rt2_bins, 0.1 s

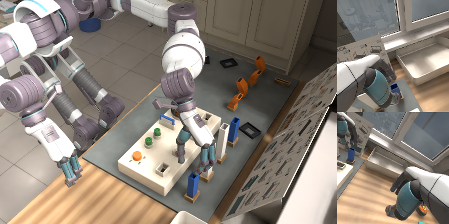R 641 -623 235, 0 0 -100, 97 -26 0, 45, tips 22 26 153, 30 90 155, 6 91 155. L 897 -361 174, -2 -30 -95, -100 3 1, 41, tips 21 -27 153, 34 -88 155, 8 -89 154. Base. Camera 1240 -1025 1077, -40 62 -68, 83 55 1

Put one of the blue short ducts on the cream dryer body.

0 128 128 128 128 128 128 159 128 128 128 128 128 128 128 128 128 131 128 126 126 127 130 167 128 128 128 128 128 128 128 128 128 128 128 128
